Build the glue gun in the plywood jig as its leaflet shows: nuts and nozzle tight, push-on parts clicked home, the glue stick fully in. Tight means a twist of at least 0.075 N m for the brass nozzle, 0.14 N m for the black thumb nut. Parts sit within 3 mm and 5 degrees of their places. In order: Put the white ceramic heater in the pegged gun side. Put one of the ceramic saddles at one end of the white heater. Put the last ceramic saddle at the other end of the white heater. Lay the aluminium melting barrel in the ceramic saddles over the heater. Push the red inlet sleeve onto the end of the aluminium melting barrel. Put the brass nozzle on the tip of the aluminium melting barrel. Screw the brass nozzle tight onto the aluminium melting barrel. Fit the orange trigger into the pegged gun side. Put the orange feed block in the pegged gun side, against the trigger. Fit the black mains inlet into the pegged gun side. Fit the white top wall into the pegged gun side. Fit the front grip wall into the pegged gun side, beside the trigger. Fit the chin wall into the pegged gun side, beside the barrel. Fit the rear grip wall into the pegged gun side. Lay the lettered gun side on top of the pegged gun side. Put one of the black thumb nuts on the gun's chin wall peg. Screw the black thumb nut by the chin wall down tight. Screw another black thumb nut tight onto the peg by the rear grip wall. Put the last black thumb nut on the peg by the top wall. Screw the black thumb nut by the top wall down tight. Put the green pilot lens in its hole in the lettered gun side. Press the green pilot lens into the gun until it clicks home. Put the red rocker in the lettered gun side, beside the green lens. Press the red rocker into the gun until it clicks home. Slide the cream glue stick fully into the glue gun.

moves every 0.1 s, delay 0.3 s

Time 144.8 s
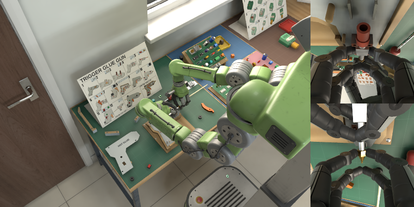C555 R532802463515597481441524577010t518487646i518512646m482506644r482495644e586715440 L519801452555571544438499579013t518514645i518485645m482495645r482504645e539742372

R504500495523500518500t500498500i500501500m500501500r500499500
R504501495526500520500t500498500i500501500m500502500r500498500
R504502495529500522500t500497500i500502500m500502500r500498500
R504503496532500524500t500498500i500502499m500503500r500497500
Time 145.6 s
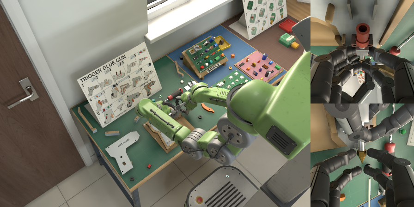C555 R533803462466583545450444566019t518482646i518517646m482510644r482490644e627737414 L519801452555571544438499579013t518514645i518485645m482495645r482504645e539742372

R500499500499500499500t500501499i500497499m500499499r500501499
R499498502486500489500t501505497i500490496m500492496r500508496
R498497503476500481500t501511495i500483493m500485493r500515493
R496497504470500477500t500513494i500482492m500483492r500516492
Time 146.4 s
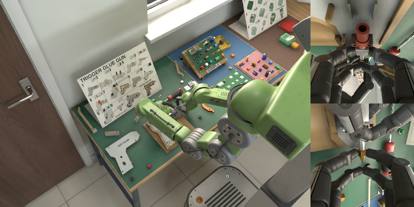C555 R533803462480595526442468575010t518487645i518513644m482505643r482494643e616732420 L519801452555571544438499579013t518514645i518485645m482495645r482504645e539742372

R498498502478500483500e447470538 Le500500500
R498498501484500488500t500509496i500487495m500489495r500511495
R500498499496500497500t500503499i500495499m500496499r500504499e492497507
R502498498508500506500t500499500i500501500m500501500r500499500
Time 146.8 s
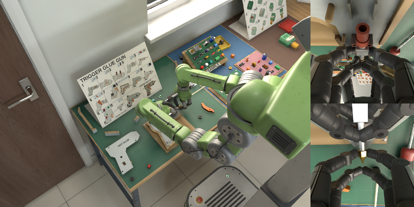C555 R532803463509599490439513578010t518487645i518513644m482505643r482495643e593719435 L519801452555571544438499579013t518514645i518485645m482495645r482504645e539742372

R503499496517500514500t500499500r500499500
R503500495522500518500t500498499i500502499m500502499r500498499
R504501495526500520500t500498500
R504502496530500523500r500499500
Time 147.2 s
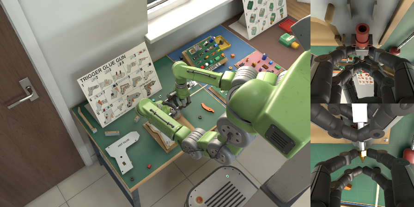C555 R532803462503600496439505579013t518486646i518515645m482507644r482493644e598723431 L519801452555571544438499579013t518514645i518485645m482495645r482504645e539742372

R505502496532500525500t500501500m500501500
R505503496533500525500t501500500i500501500m500505501r500495501
R504502496529500522500t500502501i500500502m500502503r500498503
R502502497522499517500t500498501i500498502
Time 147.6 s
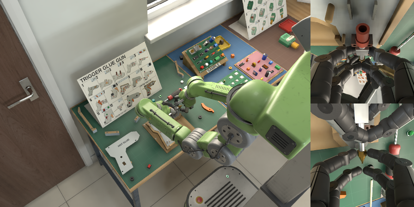C555 R533803462477593530443462573016t518484645i518516644m482508643r482492643e616732420 L519801452555571544438499579013t518514645i518485645m482495645r482504645e539742372

R500501498i500498502
R499500500499499499500t500498500i500496500
R499498502486500490500t500501500i500499500
R498498503476500482500t500505499i500494498m500494498r500506498
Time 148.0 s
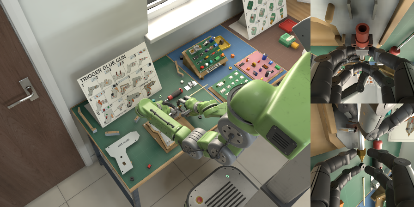C555 R533803461455567559459426553016t518483646i518515647m482511646r482489647e635740412 L519801452555571544438499579013t518514645i518485645m482495645r482504645e539742372

R497497503470500477500t500510497i500488495m500487495r500514494
R496497503467500475500t500514494i500480491m500481491r500520490
R496498503468499475500m500484491
R497498503471499477500t500513494i500479490m500483491r500517491
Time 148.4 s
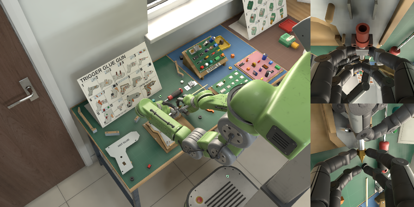C555 R533803462472589536446454570012t518485646i518513646m482506645r482494645e623735416 L519801452555571544438499579013t518514645i518485645m482495645r482504645e539742372

R497498503473500480500t500512495
R498498502478500483500e449471537 Le500500500
R499498501484500487500
R500498500491500493500
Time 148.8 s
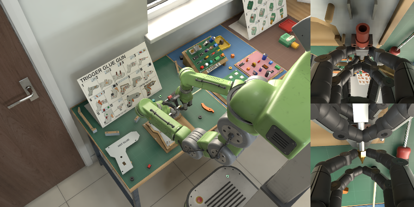C555 R532803462503600496439504579010t518487645i518513646m482505644r482495645e598722432 L519801452555571544438499579013t518514645i518485645m482495645r482504645e539742372

hold
R501498499
hold
R500499499501500501500t500509496i500484493m500488494r500513494
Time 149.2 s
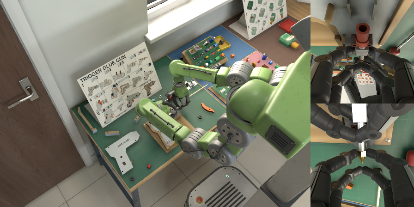C555 R532803463515597481440524577010t518487645i518513646m482505644r482495645e587716439 L519801452555571544438499579013t518514645i518485645m482495645r482504645e539742372

R500500499505500505500t500503499i500494498m500496498r500505498
R501500498511500509500t500499500i500501500m500501500r500499500
R503499496519500514500t500499500m500501500r500499500
R504500495524500518500t500498500i500502500m500501500r500498500
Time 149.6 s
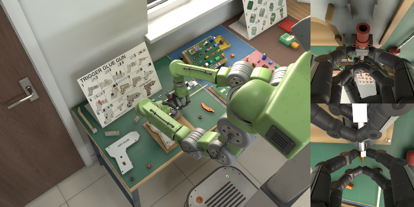C555 R532803463514598483440522577010t518487645i518513646m482506644r482495645e587716439 L519801452555571544438499579013t518514645i518485645m482495645r482504645e539742372

R504501495527500521500t500498500i500502500m500502500r500498500
R504502496531500524500t500497500i500503500m500502500r500497500
R505503496534500526500t500499500m500502500
R505503497536500527500m500506500r500494500
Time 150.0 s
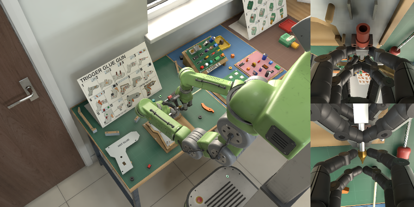C555 R532803462492599510439487578015t518485646i518516647m482508645r482492645e604726427 L519801452555571544438499579013t518514645i518485645m482495645r482504645e539742372

R504502496534499527500t500501501i500497500m500500502r500501502
R502502496527498522500t500503501i500495500e534522490 Le500500500
R501502496519498515500t500503501r500503501
R500500497510499509500t500505500i500495500m500495500r500506500
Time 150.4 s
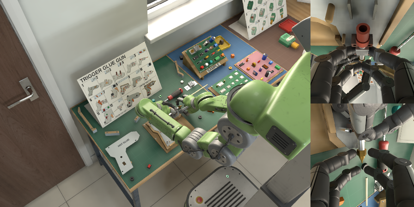C555 R533803462458570557457429556018t518483646i518517647m482512645r482488646e633740412 L519801452555571544438499579013t518514645i518485645m482495645r482504645e539741372

Rt500503500i500499500m500494500
R500499500501500501500t501505498i500493497m500493497r500507497
R500499500499500499500t501514493i500481491m500483490r500517490
R500499500495500496500t501521489i500471484m500473482r500527482
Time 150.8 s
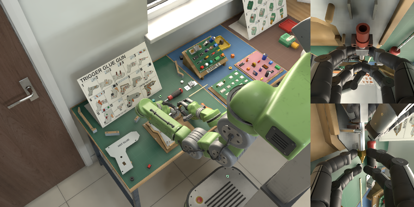C555 R533803461448553566467415542012t518486647i518514647m482508647r482493647e638744411 L519801452555571544438499579013t518514645i518485645m482495645r482504645e539741372

R500498501491500493500t500522488i500469482m500472481r500528481
R499497501487500489500t500522489r500528482
R499497502483500486500i500470483
R499497502480500485500
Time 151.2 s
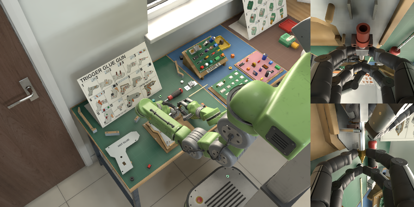C555 R533803461450558564464419546009t518487646i518512646m482505645r482495645e637743411 L519801452555571544438499579013t518514645i518485645m482495645r482504645e539741372

R498497502480500485500
R498497501482500486500
R499497501484500488500
R499498501488500491500
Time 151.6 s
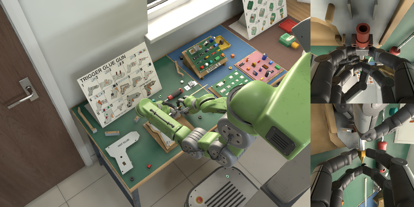C555 R533803462465583544449444565009t518487646i518512646m482505645r482495645e628738414 L519801452555571544438499579013t518514645i518485645m482495645r482504645e539741372

R499498501491500493500
hold
hold
Rt500521489i500471484m500474483r500527483
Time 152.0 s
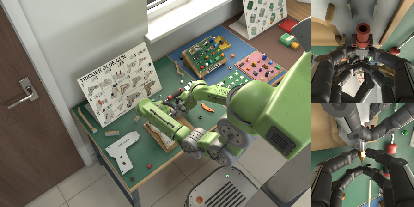C555 R533803462477593529442464573009t518487646i518512646m482505645r482495645e619734418 L519801452555571544438499579013t518514645i518485645m482495645r482504645e539741372

R501499499500501500500t500511495i500485494m500486493r500514493
Rt500499500i500499500m500499500r500501500
R500500499501500501500i500501500m500501500r500499500
R501500499502500501500t500499500i500501500m500501500r500499500
R501500499502500502500t500499499i500502499m500501499r500499499
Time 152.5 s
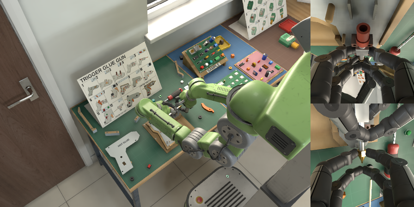C555 R533803462479594528442465574009t518487646i518512646m482505645r482495645e618733419 L519801452555571544438499579013t518514645i518485645m482495645r482504645e539741372

Rt501500500i500499500m500499501r500502501
R501500500501500501500i500500501m500497501r500503501
Rt500499501i500501501
Rt500505499i500493498m500494497r500507497
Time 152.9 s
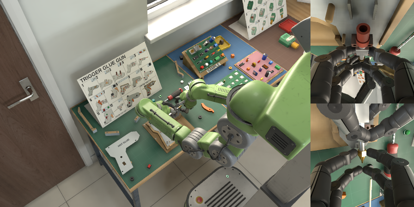C555 R533803462477593529443463573014t518485646i518515646m482508646r482493646e619734418 L519801452555571544438499579013t518514645i518485645m482495645r482504645e539741372

Rt500514494i500480491m500482490r500519489
Rt500521490i500470484m500471482r500529481
R500500500499500499500t500522489i500469482m500469481r500531480
R500499500496500496500m500470481
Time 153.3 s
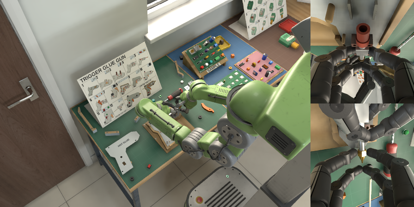C555 R533803462476592530444462573011t519486647i518514647m482507647r482494647e620734418 L519801452555571544438499579013t518514645i518485645m482495645r482504645e539741372

R499499501492500494500
R498499502486500490500
R498499502482500487500
R498500503480500485500
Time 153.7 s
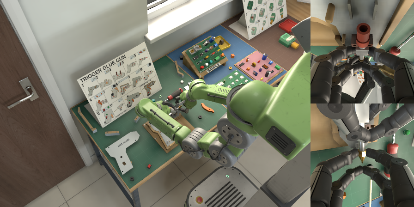C555 R533803462480594527442466574009t519488646i518512646m482505646r482496646e616733420 L519801452555571544438499579013t518514645i518485645m482495645r482504645e539741372

R498500503480500484500
R499500502482500485500
R499500502484500488500
R500500501488500491500
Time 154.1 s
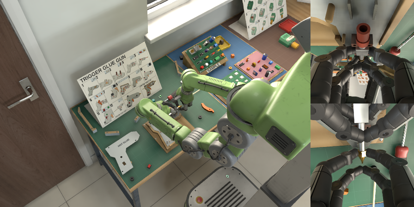C555 R532803462498600502439497579008t519488646i518512645m482505646r482496646e599724430 L519801452555571544438499579013t518514645i518485645m482495645r482504645e539741372

R500499500492500494500i500471485e479489516 Le500500500
R501499500495500496500
hold
R501499499500500500500
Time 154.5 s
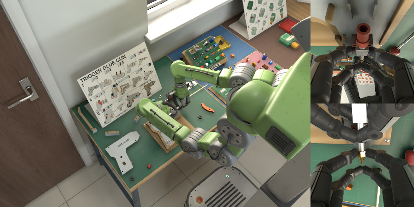C555 R532803462514597482440523577009t519487646i518511645m482505646r482496646e587716440 L519801452555571544438499579013t518514645i518485645m482495645r482504645e539741372

hold
hold
R501500499506500505500t500517492i500478490m500477487r500524487
R502500498512499510500t500506497i500492497m500492496r500509496
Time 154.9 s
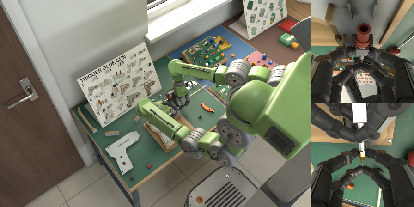C555 R532803462516597480441526577009t519487646i518512645m482505646r482496646e586715440 L519801452555571544438499579013t518514645i518485645m482495645r482504645e539741372

R504500496519499515500t500499500i500501500m500501500r500499500e548535465 Le500500500
R504501496524500518500i500501500m500501500e555538461
R504501495527501521500t500498500i500501499m500501499r500499499e560537460 Le500499500
R504502495531500524500t500497500i500501499m500501499r500498499
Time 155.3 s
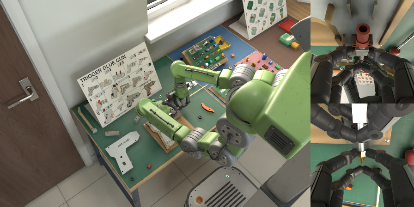C555 R532803462507599491439511578010t519486646i518513646m482506646r482495646e598723432 L519801452555571544438499579013t518514645i518485645m482495645r482504645e539741372

R504502496535500527500t500494500i500504500m500506500r500493500
R504502497537500528500i500505500m500510500r500489500
R503501496534499526500t500504500i500502501m500497501r500503501
R501501496526499521500t500505500i500501501m500497501r500504501
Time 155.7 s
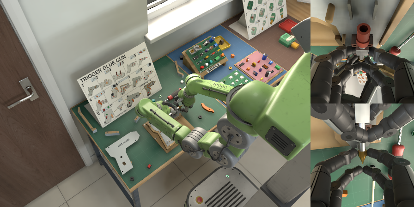C555 R533804462477592531444462573017t519483646i518517646m482508646r482492646e623737416 L519801452555571544438499579013t518514645i518485645m482495645r482504645e539740372

R500501497517499515500t500505500i500501500
R500500498509499508500t500505500i500501500m500495500r500506500
Rm500495500
R499499499500499500500t500501500i500499500m500498499r500502499
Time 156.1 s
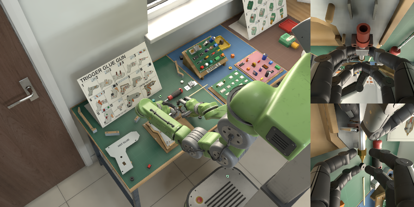C555 R533803462453564561461423550019t519485646i518520647m482511647r482490647e636743411 L519801452555571544438499579013t518514645i518485645m482495645r482504645e539740372

R499499500498500498500t500507497i500489497m500490495r500510495
R499498501495500496500t500515492i500478491m500480488r500521487
R499497501490500493500t500521488i500470485m500471481r500530480
R499497501485500489500t500521489i500474487
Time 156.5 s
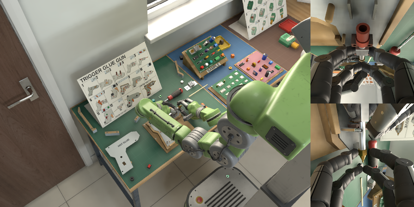C555 R533804461449557565465418545017t518487647i518520646m482507647r482494647e638744411 L519801452555571544438499579013t518514645i518485645m482495645r482504645e539740372

R498496502482500486500t500521489m500471482r500529481
R498496502480500485500
R498497502480500485500t500522488
R498497501482500486500i500477489
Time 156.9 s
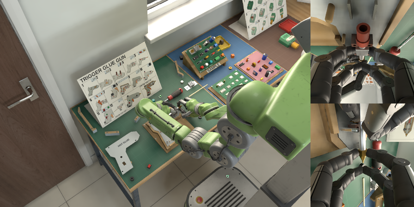C555 R533803461457572555456430557009t518489646i518513644m482505645r482496645e632741412 L519801452555571544438499579013t518514645i518485645m482495645r482504645e539740372

R498497501485500488500
R499498501488500491500
R500498500492500494500
R500498499495500497500
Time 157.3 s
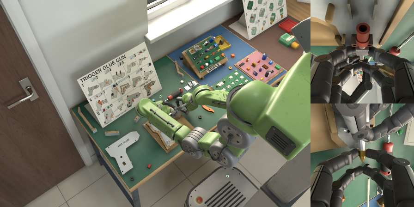C555 R533803462473590534444457571009t518488647i518512643m482505645r482496645e621736417 L519801452555571544438499579013t518514645i518485645m482495645r482504645e539740372

R500499499
Rt500524486i500478490
hold
R500500500501501500500t500515493i500486495m500482491r500519490
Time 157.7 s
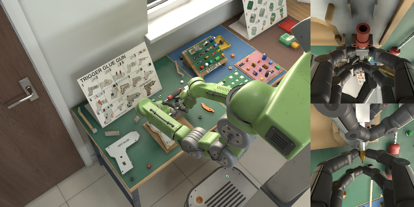C555 R533803462480595525442468574009t518488647i518512643m482505645r482496645e617734419 L519801452555571544438499579013t518514645i518485645m482495645r482504645e539740372

R500500500503501502500t500502499i500497499m500497499r500503499
R500500499506500504500t500499500i500501500m500501500r500499500
R501501498511500508500t500499500r500499500
R502502497515500512500t500499499i500502500m500501499r500499499
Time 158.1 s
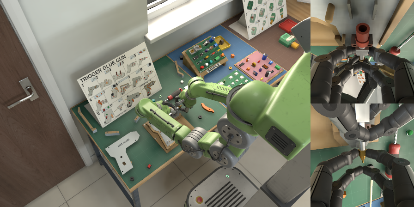C555 R533803462480594526442467575010t518487647i518513644m482506645r482495646e617734419 L519801452555571544438499579013t518514645i518485645m482495645r482504645e539740372

R503502497518500514500t500499499i500502500m500502499r500498499
R503502498517500513500t500502500i500506503m500497501r500503501
R502502499513500510500t500501500i500506503m500498501r500503501 Li501541475
R501501499509500507500m500497501
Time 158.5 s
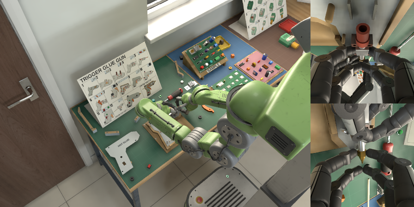C555 R533803462468585541448448568014t518484647i518515644m482508645r482493646e624737416 L519801452555571544438499579013t518514645i518485645m482495645r482504645e539740372

Rt500504499i500497500m500496499r500504498
Rt500513495i500484494m500484492r500516491
R500500500499499500500t500520491i500473488m500474484r500527484
R500499500498500499500t500521489i500473486m500470481r500530480
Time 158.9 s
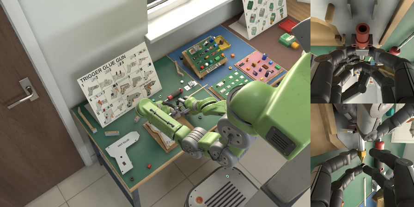C555 R533803461458573554455431557019t518485647i518520646m482508647r482494647e633741412 L519801452555571544438499579013t518514645i518485645m482495645r482504645e539740372

R500498501494500496500t501521489i500473486m500470481r500530480
R499497501490500492500i500474487
R499497502486500489500t500521489
R498497502482500486500 Li501541475
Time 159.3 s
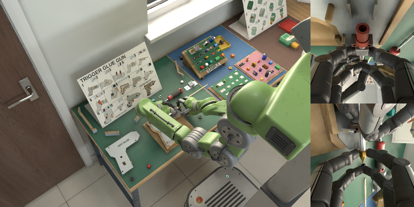C555 R533803461460576551454435560009t518489646i518513644m482506646r482496646e632741413 L519801452555571544438499579013t518514645i518485645m482495645r482504645e539740372

R498498502479500484500 Li501541475
R498498502480500484500 Li501541475
R499498502482500486500i500477490e464487520 Li501541475e500500500
R499498501484500488500 Li501541475
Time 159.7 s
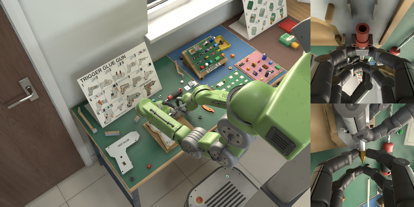C555 R533803462473589535445455570009t518488647i518512643m482506646r482496646e624737415 L519801452555571544438499579013t518514645i518485645m482495645r482504645e539740372

R500499501488500491500t500525486i500479491 Li501541475
R500501501492500494500t500522488i500481492m500472483r500528482 Li501541475
R500502501496500496500t500515492i500485494m500478487r500523487 Li501541475
Rt500510496i500491498m500484492r500517492 Li501541475
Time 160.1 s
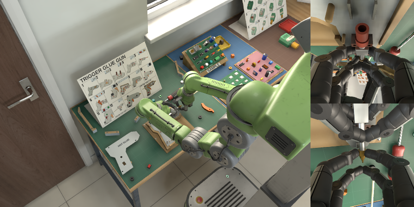C555 R532802462491599511439485578006t518490646i518511643m482506646r482496646e608731424 L519801452555571544438499579013t518514645i518485645m482495645r482504645e539740372

Rt500506497i500498500m500490495r500511495 Li501541475
Rt500505498i500501501m500493497r500508497 Lt500472484i501541474
hold
R501503499
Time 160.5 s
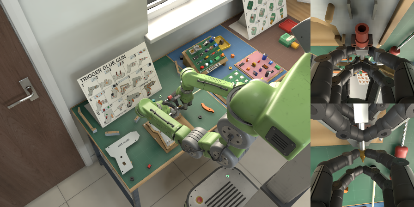C555 R532802462494599508438490578008t518489646i518513644m482507646r482495647e606729426 L519801452555571544438499579013t518514645i518485645m482495645r482504645e539740372

hold
Ri500499500
Lt500482491i501527487m500525484r500474484
R502503498 L502503498t500497499i500505499m500505498r500495498
R502502498t500503499m500495498r500505498 L502502498t500501500i500499500m500499500r500501500
Rt500501500i500499500m500499500r500501500 L502501498t500501500i500499500m500499500r500501500
Rt500499500i500501500m500501500r500499500 Lt500501500i500499500m500499500r500501500
R502501498t500498500m500501500r500498500 L502499499t500501500i500498500m500499500r500502500
Rt500497499i500502500m500502499r500498499 Lt500506500i500494500m500491500r500509500
